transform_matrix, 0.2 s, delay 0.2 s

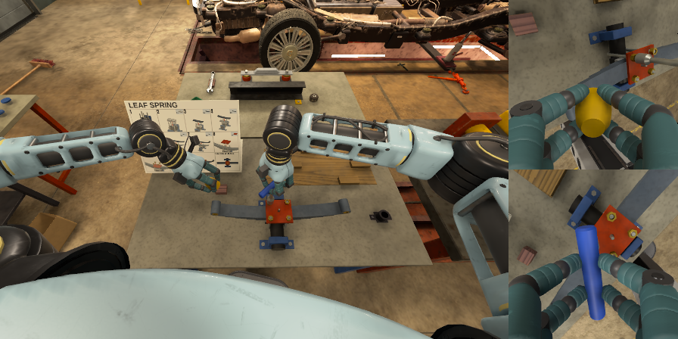R 393 13 285, 0 -1 -100, -65 -76 1, 11, tips 18 -17 131, 19 11 130, -19 15 131, -19 -13 130. L 365 194 268, 6 -47 -88, -2 -88 47, 6, tips 19 11 130, 19 -12 129, -19 -11 130, -19 11 129. Base. Head 12 57. Camera 123 16 774, 53 11 -84, 20 -98 0
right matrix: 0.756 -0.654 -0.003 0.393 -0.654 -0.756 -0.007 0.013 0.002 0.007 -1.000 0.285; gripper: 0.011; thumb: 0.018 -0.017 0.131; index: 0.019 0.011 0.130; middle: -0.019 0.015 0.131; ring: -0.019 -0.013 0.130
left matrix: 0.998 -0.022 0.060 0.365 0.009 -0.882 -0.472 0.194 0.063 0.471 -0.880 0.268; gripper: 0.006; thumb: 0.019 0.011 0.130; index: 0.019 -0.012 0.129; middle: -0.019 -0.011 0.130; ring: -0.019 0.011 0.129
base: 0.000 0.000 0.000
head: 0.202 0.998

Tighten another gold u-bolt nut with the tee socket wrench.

right matrix: 0.766 -0.642 0.005 0.392 -0.642 -0.766 -0.006 0.015 0.007 0.001 -1.000 0.287; gripper: 0.001; thumb: 0.018 0.012 0.115; index: 0.020 -0.023 0.108; middle: -0.018 -0.027 0.098; ring: -0.018 0.021 0.107
left matrix: 0.998 -0.022 0.060 0.365 0.009 -0.882 -0.471 0.194 0.063 0.470 -0.880 0.268; gripper: 0.000; thumb: 0.017 -0.012 0.117; index: 0.022 0.024 0.102; middle: -0.016 0.025 0.103; ring: -0.016 -0.024 0.104
head: 0.199 0.998
